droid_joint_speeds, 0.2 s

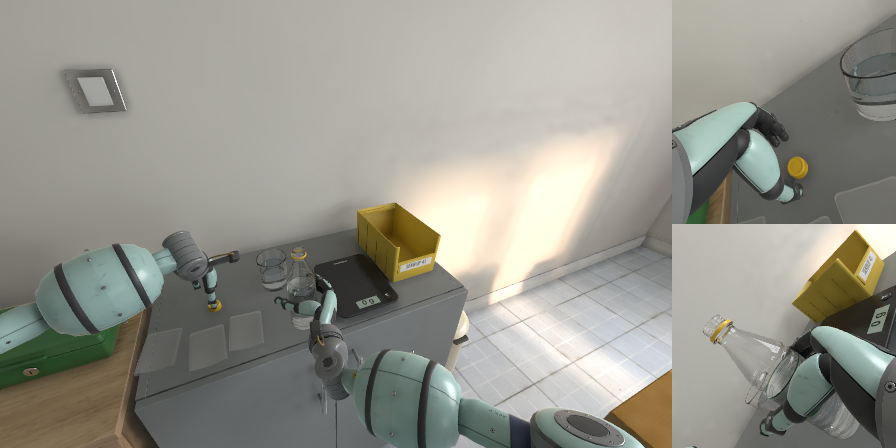R joints 59 -8 -100 71 -38 -49 -166, 545 304 99, 28 96 -6, 96 -28 -1, 83, tips 15 -3 125, 21 96 126, 4 96 125, -12 97 122. L joints 13 69 -18 107 34 -81 73, 494 518 51, -1 0 -100, -67 -75 1, 60, tips 15 -11 124, 24 -85 125, 6 -86 125, -10 -40 66. Torso joints 383. Camera 132 35 552, 80 33 -50, 38 -92 0

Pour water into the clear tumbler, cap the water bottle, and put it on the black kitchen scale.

[-0.02, -0.23, 0.01, -0.36, -0.03, 0.11, 0.07, 0.20, 0.000, -0.012, 0.001, 0.000, 0.022, 0.001, 0.000, 0.015, 0.000, 0.000, -0.015, 0.000, -0.03, -0.05, -0.04, -0.06, -0.07, 0.07, 0.01, 0.43, 0.001, 0.007, 0.000, 0.000, 0.033, 0.000, -0.004, 0.035, 0.000, 0.001, -0.001, 0.000, -0.001]
